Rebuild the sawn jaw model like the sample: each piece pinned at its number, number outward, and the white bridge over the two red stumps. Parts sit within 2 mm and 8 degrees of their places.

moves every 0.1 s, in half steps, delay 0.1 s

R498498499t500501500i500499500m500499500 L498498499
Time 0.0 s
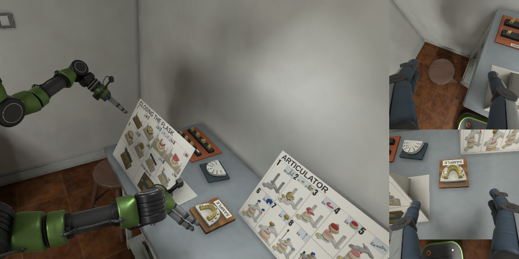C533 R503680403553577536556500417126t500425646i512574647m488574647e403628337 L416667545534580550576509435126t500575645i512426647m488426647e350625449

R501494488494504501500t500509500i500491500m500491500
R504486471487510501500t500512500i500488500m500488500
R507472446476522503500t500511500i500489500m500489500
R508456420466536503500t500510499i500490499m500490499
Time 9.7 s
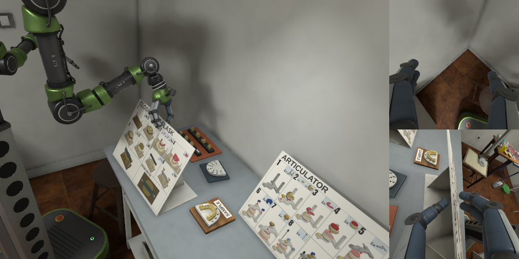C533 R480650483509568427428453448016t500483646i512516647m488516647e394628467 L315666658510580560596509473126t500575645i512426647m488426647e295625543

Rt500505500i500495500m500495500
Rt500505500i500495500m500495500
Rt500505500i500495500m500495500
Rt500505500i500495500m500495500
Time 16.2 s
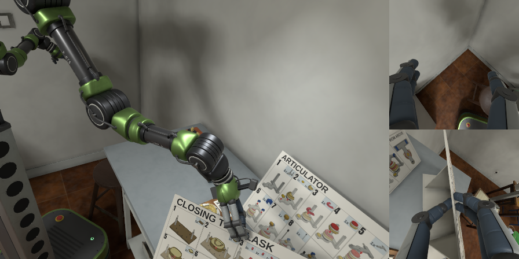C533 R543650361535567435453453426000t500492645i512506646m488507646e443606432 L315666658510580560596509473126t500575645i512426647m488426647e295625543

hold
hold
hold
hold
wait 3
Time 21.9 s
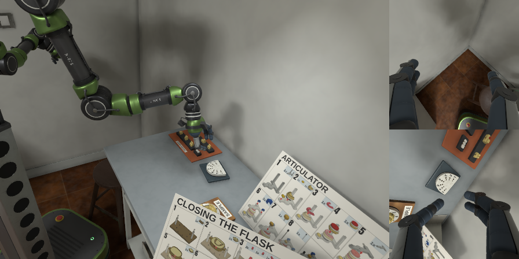C533 R525670487541588525523464590038t500472645i512527646m488527646e422624473 L315666658510580560596509473126t500575645i512426647m488426647e295625543

R458544627474418513500
R456540628475418511500
R452538630473418510500
R454534620476426510500
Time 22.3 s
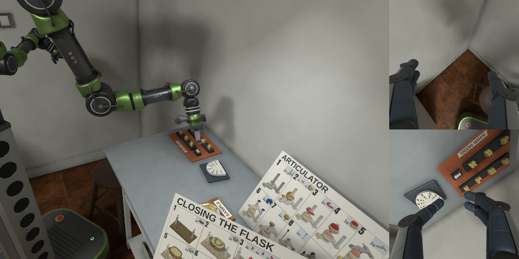C533 R519677507522594526484477596038t500472645i512527646m488527646e423623479 L315666658509580560596509473126t500575645i512426647m488426647e295625543

R457528605477436508500
R466520579484450506500
R476512554489466502500
R484508530494480501500
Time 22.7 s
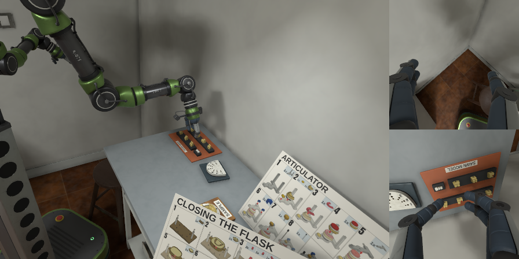C533 R513681523510597520454487588038t500472645i512527646m488527646e424622484 L315667658510580559596509473126t500575645i512426647m488426647e295625543

R491502513497490500500
hold
hold
hold
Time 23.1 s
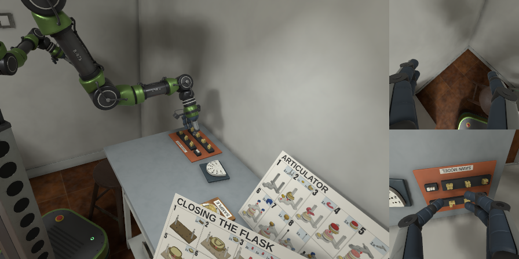C533 R511682526509598519448488585038t500472645i512527646m488527646e423622485 L315666658510580560596509473126t500575645i512426647m488426647e295625543

R494502513497492500500
R485506531493480503500
R471512558488464504500
R459516579482452504500
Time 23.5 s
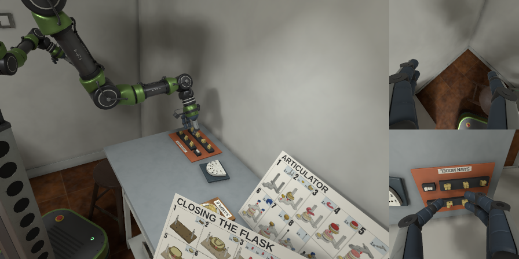C533 R509683529506598516442490581038t500472645i512527646m488527646e424621486 L315666658510580560596509473126t500575645i512426647m488426647e295625543

R449518596479442502500
R443518601478438504500
R444514593479442502500
R452510578482452502500
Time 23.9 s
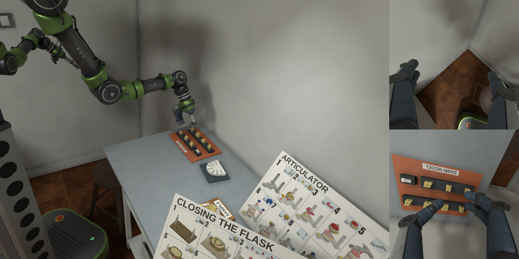C533 R502686544501600506420497560038t500472645i512527646m488527646e423619493 L315666658510580560596509473126t500575645i512426647m488426647e295625543

R462506554487466501500
R476504534493478500500
R486502517497488500500
hold
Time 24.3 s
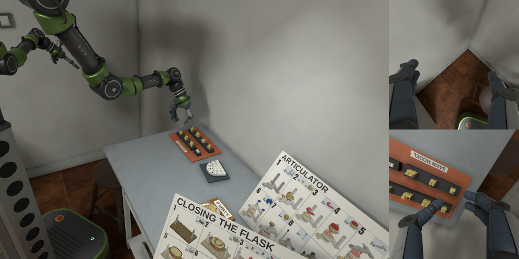C533 R497687551500600500412500547038t500472645i512527646m488527646e423618497 L315666658510580560596509473126t500575645i512426647m488426647e295625543

hold
hold
hold
R501486496506498495500t500505500i500496500m500495500
R503480492510498490500
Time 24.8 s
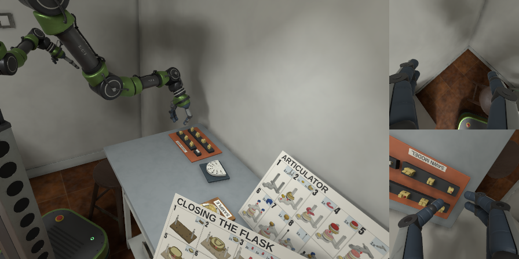C533 R497687552500600501411500546037t500473645i512526646m488526646e422618497 L315666658510580560596509473126t500575645i512426647m488426647e295625543

R505498486510500490500i500496500
R510524483503502495500t500501500i500500501m500499500
R509548484498502503500t500505499i500497499m500496499
R507556490491502509500t500501500i500498500m500498500
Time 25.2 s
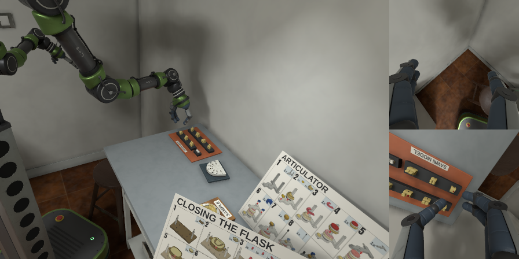C533 R498689550504600503412501547029t500477645i512524647m488522646e421620495 L315666658510580560596509473126t500575645i512426647m488426647e295625543

R503548495t500503499i500497499m500497499
R501534498t500499501i500499501m500500501
R500518497t500503500i500499500m500498500
Rt500506498i500496499m500496499
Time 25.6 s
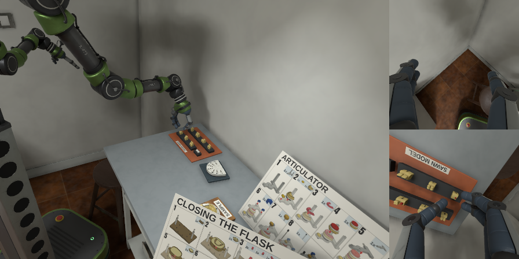C533 R499695549500600500412500547025t500479645i512521646m488520646e424617498 L315667658510580559596509473126t500575645i512426647m488426647e295625543

Rt500499500i500499500m500501500
Ri500501501
Ri500502501
hold
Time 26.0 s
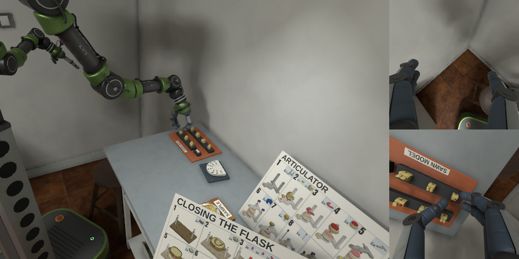C533 R499696549500600500412500547025t500479645i512521647m488521646e424617498 L315666658510580560596509473126t500575645i512426647m488426647e295625543

hold
R500500500
R500504497500504500500
R501508496500506500500
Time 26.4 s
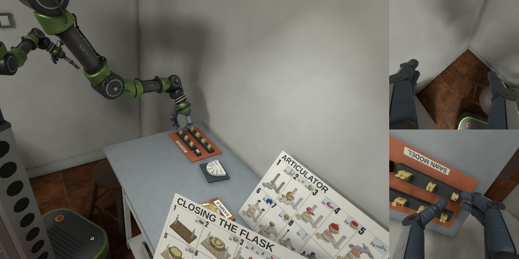C533 R499696549500600500412500547026t500478645i512521647m488521646e424617498 L315666658510580560596509473126t500575645i512426647m488426647e295625543

R501512496
R501514496
R500514497
R500516497
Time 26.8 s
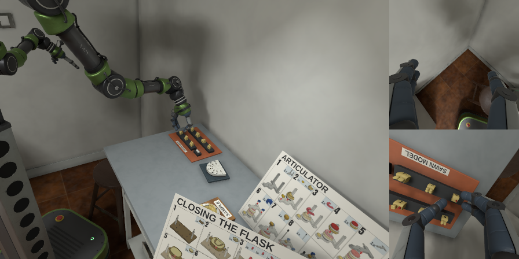C533 R499698549500600500413500549026t500478645i512521647m488521646e425617499 L315666658510580560596509473126t500575645i512426647m488426647e295625543

R498514499
R498514499
R498514499
R500512497
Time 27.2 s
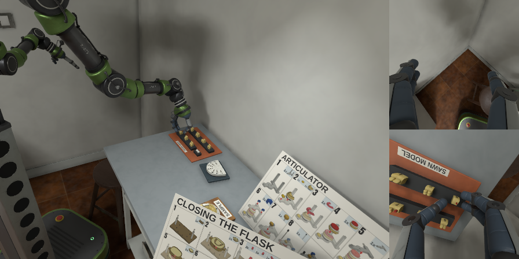C533 R499700549500600500413500549026t500478645i512521647m488521646e426616499 L315666658510580560596509473126t500575645i512426647m488426647e295625543

R500512497
R500508497
hold
hold
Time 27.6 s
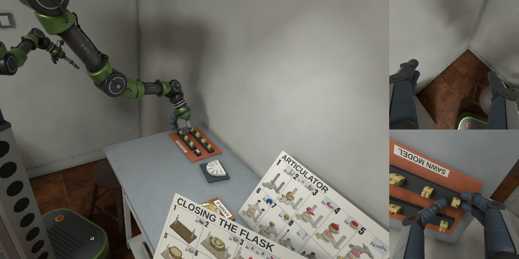C533 R499702549500600500413500549026t500478645i512521647m488521646e426616500 L315666658510580560596509473126t500575645i512426647m488426647e295625543

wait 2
Rt500508500i500491500m500492500
Rt500501500i500498500m500499500
Rt500505499i500495499m500496499
Rt500504500i500494500m500495500
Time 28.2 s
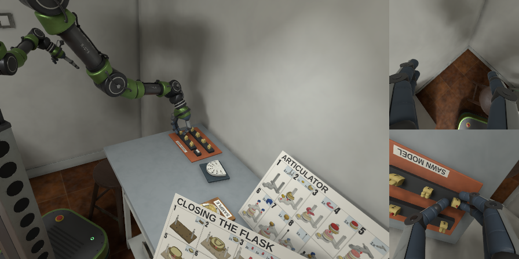C533 R499702549500600500413500549019t500482645i512517647m488518646e427616500 L315666658510580560596509473126t500575645i512426647m488426647e295625543

Ri500495500m500496500
Rt500503501i500495500m500496501
Rt500499500i500499500m500500501
Rt500503499i500497499m500497499
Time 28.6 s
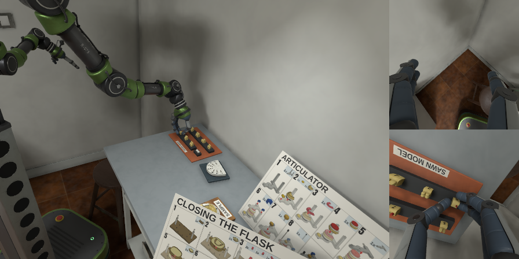C533 R499702549500600500413500549010t500486645i512512647m488514647e427616500 L315666658510580560596509473126t500575645i512426647m488426647e295625543

Rt500507497i500494498m500494498
Rt500507498
Rt500503499i500498499m500497499
Rm500496499
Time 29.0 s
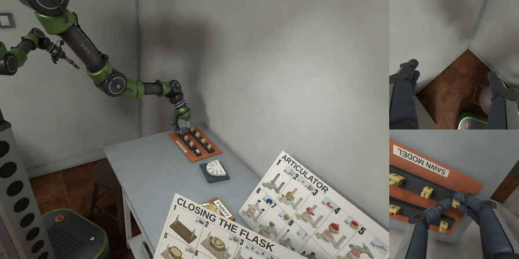C533 R499702549500600500413500549004t500489644i512507645m488513647e427616500 L315666658510580560596509473126t500575645i512426647m488426647e295625543

R498496499m500495498
R498492499i500500501
R498484499i500499500
R498478499
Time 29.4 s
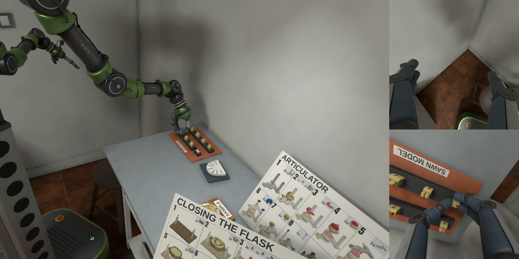C533 R499702549500600500413500549004t500489644i512507645m488513646e426616500 L315666658510580560596509473126t500575645i512426647m488426647e295625543

R500476497
R500480497
R500484497t500503499
hold
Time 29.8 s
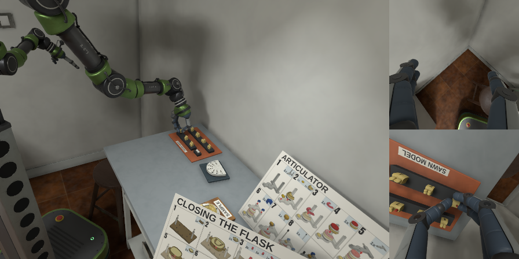C533 R499699549500600500413500549004t500489644i512507645m488512646e425617499 L315666658510580560596509473126t500575645i512426647m488426647e295625543

hold
Rm500495498
Ri500499500
hold
Rt500503499
R500490497503502500500
R499474494507506497500
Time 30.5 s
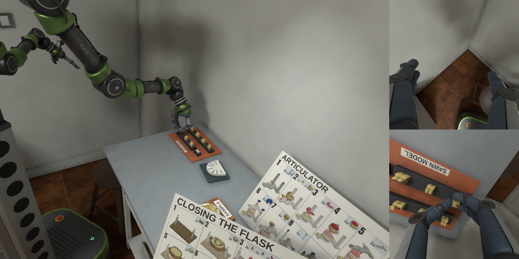C533 R499698549500600500413500549003t500489644i512506645m488512646e425617498 L315666658510580560596509473126t500575645i512426647m488426647e295625543

R503464485519518491500
R509462474535536486500
R515470462550554482500
R521476453561566480500
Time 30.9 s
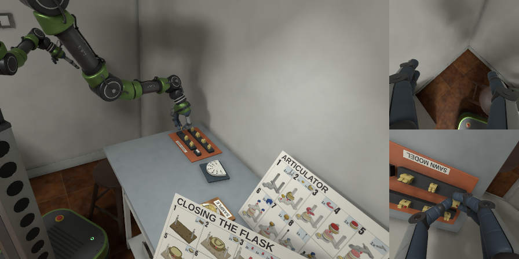C533 R500694547505599510419498558003t500489644i512506645m488512646e420621491 L315667658510580559596509473126t500575645i512426647m488426647e295625543

R523482450566574480500
R524486449566578483500
R524488449566580486500
R525492447566580490500
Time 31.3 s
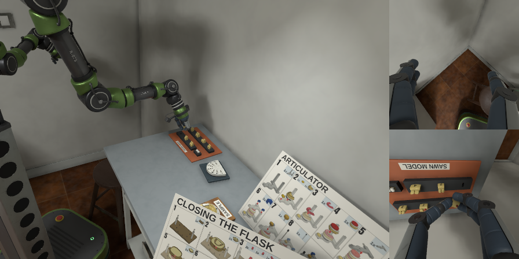C533 R504691541525590537445482582003t500489644i512506645m488512646e412625481 L315666658510580560596509473126t500575645i512426647m488426647e295625543

R527492448565582492500
R527494448563582494500
R527494448562584495500
R527496448562584495500
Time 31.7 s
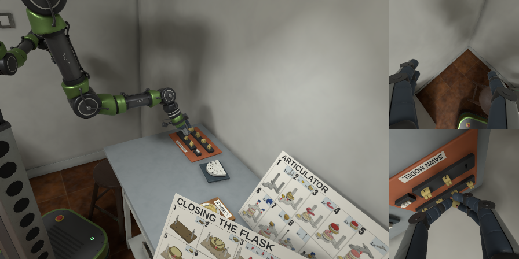C533 R508689533548573549481454587003t500489644i512506645m488512646e406627474 L315666658510580560596509473126t500575645i512426647m488426647e295625543

R527498448561586497500
R527498448560586498500
R527498448560586501500
R529498449560586501500
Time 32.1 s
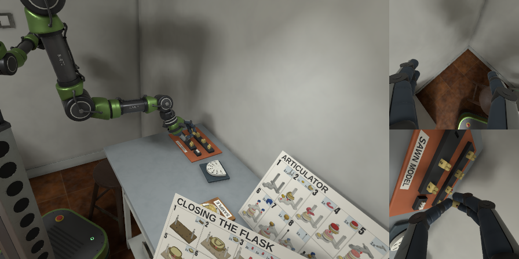C533 R513689526570556543515429568003t500489644i512506645m488512646e402628471 L315666658510580560596509473126t500575645i512426647m488426647e295625543

R530498450559586503500
R530498450559586503500
R530498450560586506500
R531496453560586506500
